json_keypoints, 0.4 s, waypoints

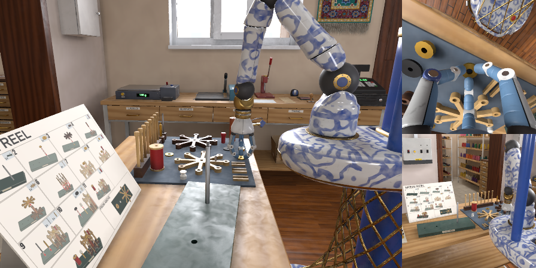R 338 -125 24, 0 0 -100, 4 100 0, 19, tips 0 -15 145, 17 9 145, -16 9 145. Base. Camera 419 904 405, 7 -96 -28, -100 -7 0
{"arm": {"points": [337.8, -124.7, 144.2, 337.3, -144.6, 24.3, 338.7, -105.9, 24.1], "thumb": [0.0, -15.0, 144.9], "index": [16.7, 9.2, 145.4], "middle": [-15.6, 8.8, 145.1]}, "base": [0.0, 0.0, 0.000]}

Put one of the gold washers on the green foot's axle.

{"arm": {"points": [348.5, -94.7, 192.4, 348.3, -107.0, 72.5, 349.1, -83.3, 72.4], "thumb": [0.0, -5.1, 140.0], "index": [1.6, 1.1, 137.4], "middle": [-1.7, 0.6, 137.1]}, "base": [0.1, 0.0, 0.000]}
